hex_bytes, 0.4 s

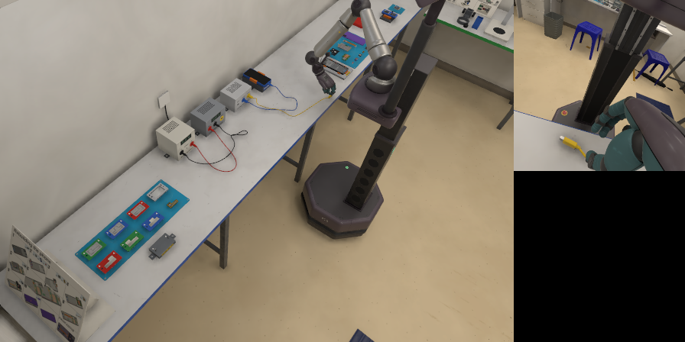R 539 1537 1798, 20 96 20, 69 1 -72, 26, tips 15 26 124, 23 67 125, 6 68 126, -10 40 66, -21 39 60. Base. Camera 1612, 6 79 61, 100 -8 0

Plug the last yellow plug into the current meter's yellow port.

83680B8277FA801821BA4800800800800800800800800800800800800800800800800800800
